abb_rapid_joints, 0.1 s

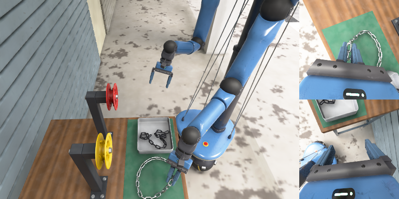R joints -26 5 110 3 -89 141, 495 4 180, 37 24 -89, 86 -44 24, 94. L joints 27 26 59 -8 -47 -165, 645 527 91, 50 37 -78, 61 -79 1, 16. Torso joints 777. Camera 842 795 930, -24 -65 -72, -94 34 0
T_ROB_R: MoveAbsJ [-26.4,4.6,110.4,3.0,-88.6,141.5], vmax, fine, tool0;
T_ROB_R: g_MoveTo 94.0;
T_ROB_L: MoveAbsJ [26.7,26.2,59.1,-8.4,-47.2,-165.2], vmax, fine, tool0;
T_ROB_L: g_MoveTo 16.4;
Set_torso [777.1];

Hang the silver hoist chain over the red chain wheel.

T_ROB_L: MoveAbsJ [26.1,23.7,70.7,-7.0,-56.3,-166.6], vmax, fine, tool0;
T_ROB_L: g_MoveTo 0.0;
